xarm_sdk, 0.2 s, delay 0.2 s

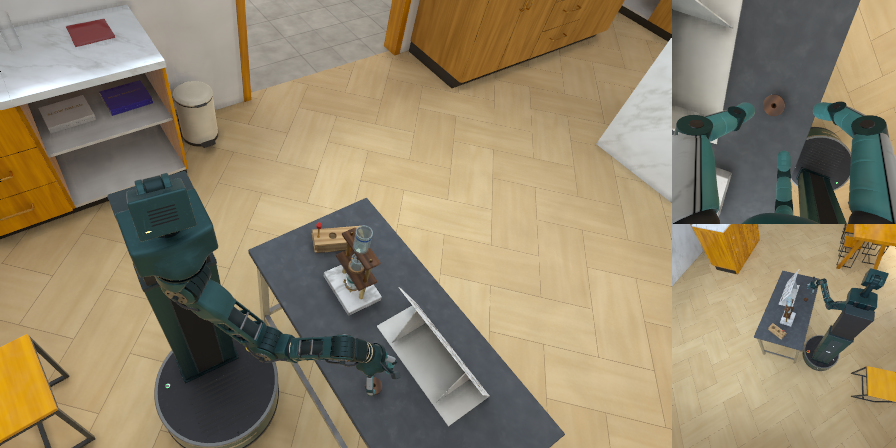R 454 416 192, 20 14 -97, -16 -97 -18, 78, tips 0 -47 152, 41 24 152, -41 24 152. Base. Camera 784 -53 1640, -49 36 -79, 49 87 9
arm.set_servo_cartesian([454.4, 415.8, 192.2, -169.6, -9.9, -11.2])
arm.set_gripper_position(449)
arm.move_thumb(0.0, -47.5, 152.2)
arm.move_index(41.0, 23.7, 152.4)
arm.move_middle(-40.9, 23.6, 152.0)
base.move(0.0, 0.0, 0.0)

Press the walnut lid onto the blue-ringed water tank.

arm.set_servo_cartesian([446.3, 443.1, 99.5, -176.5, -2.8, -11.4])
arm.move_index(41.1, 24.0, 152.4)
arm.move_middle(-41.1, 24.0, 152.0)
base.move(0.1, 0.0, 0.0)
